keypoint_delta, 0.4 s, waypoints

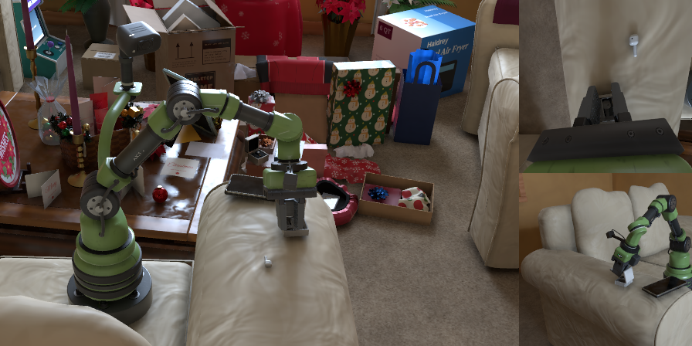R 98 800 1068, 7 90 -42, -99 0 -16, 21. Camera 840, 3 54 84, 100 -5 0

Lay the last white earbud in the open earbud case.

R465512462508452433499452434
